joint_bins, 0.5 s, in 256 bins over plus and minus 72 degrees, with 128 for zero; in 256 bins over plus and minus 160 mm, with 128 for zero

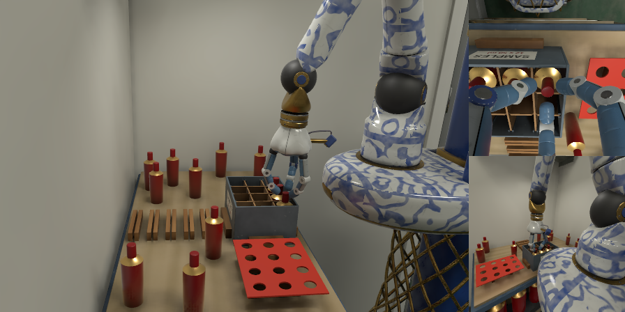R joints -45 17 -34 143 21 24 -67, 336 62 141, 2 -1 -100, 50 87 0, 26, tips 0 -21 146, 18 10 146, -18 10 146. Torso joints 579. Base. Camera 583 880 485, -14 -94 -31, -99 14 4

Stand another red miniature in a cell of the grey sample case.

149 121 114 130 124 133 98 50 128 128 128 128 128 128 128 128 128 128 128 128 128
